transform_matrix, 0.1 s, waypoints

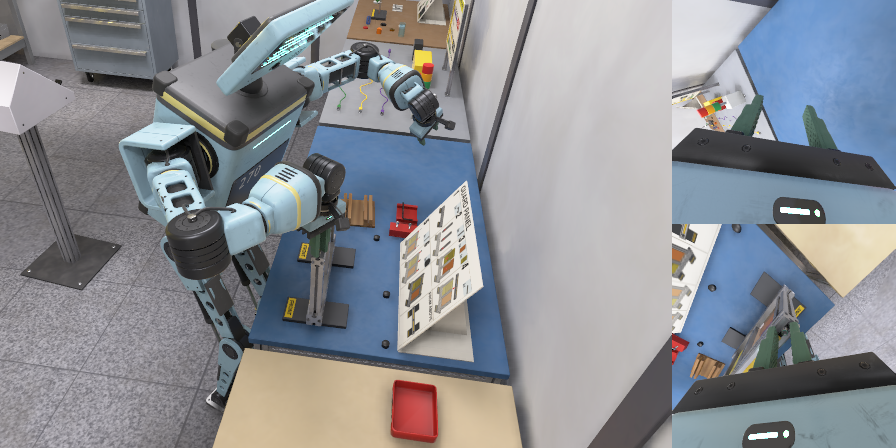R 377 -164 257, 0 0 -100, -29 -96 0, 18. L 397 561 231, 0 64 -77, -30 -74 -61, 56. Base. Camera 775 -950 1043, -33 71 -63, 88 46 6
right matrix: 0.956 -0.293 0.004 0.377 -0.293 -0.956 -0.004 -0.164 0.005 0.003 -1.000 0.257; gripper: 0.018
left matrix: 0.954 -0.300 -0.002 0.397 -0.230 -0.735 0.638 0.561 -0.193 -0.608 -0.770 0.231; gripper: 0.056
base: 0.000 0.000 0.000

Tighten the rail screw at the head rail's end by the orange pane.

right matrix: 0.902 0.432 0.002 0.377 0.432 -0.902 -0.006 -0.164 -0.001 0.006 -1.000 0.257
left matrix: 0.954 -0.300 -0.002 0.397 -0.230 -0.735 0.638 0.560 -0.193 -0.608 -0.770 0.231
base: 0.000 0.000 -0.001
